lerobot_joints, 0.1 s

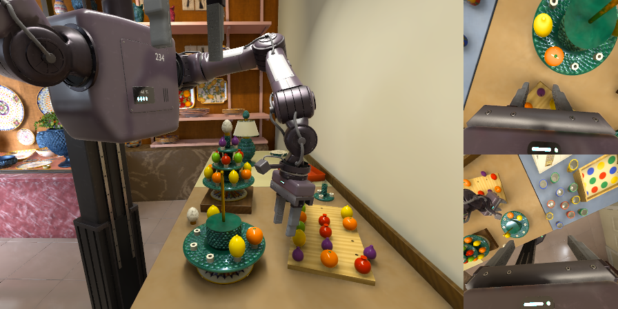R joints -12 146 44 113 -78 57 149, 393 -205 1352, 0 0 -100, 0 -100 0, 110. L joints 101 11 -126 87 -53 20 29, 473 26 988, -11 -10 -99, -67 75 0, 48. Torso joints 869. Base. Camera 562 -474 1290, -39 89 -25, 92 40 -2
{"right_j1.pos": -12.4, "right_j2.pos": 146.3, "right_j3.pos": 44.1, "right_j4.pos": 112.8, "right_j5.pos": -78.4, "right_j6.pos": 56.6, "right_j7.pos": 148.6, "right_grip.pos": 100, "left_j1.pos": 101.1, "left_j2.pos": 11.3, "left_j3.pos": -125.5, "left_j4.pos": 86.8, "left_j5.pos": -52.8, "left_j6.pos": 19.9, "left_j7.pos": 28.7, "left_grip.pos": 43, "t1.pos": 868.9, "forward.pos": 0.0, "left.pos": 0.0, "turn_left.pos": 0.0}

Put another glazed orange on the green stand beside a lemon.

{"right_j1.pos": -12.3, "right_j2.pos": 146.2, "right_j3.pos": 44.1, "right_j4.pos": 112.9, "right_j5.pos": -78.4, "right_j6.pos": 56.6, "right_j7.pos": 148.6, "right_grip.pos": 100, "left_j1.pos": 99.3, "left_j2.pos": 7.5, "left_j3.pos": -128.4, "left_j4.pos": 75.9, "left_j5.pos": -53.3, "left_j6.pos": 22.2, "left_j7.pos": 23.2, "left_grip.pos": 53, "t1.pos": 869.0, "forward.pos": 0.0, "left.pos": -0.1, "turn_left.pos": 0.0}
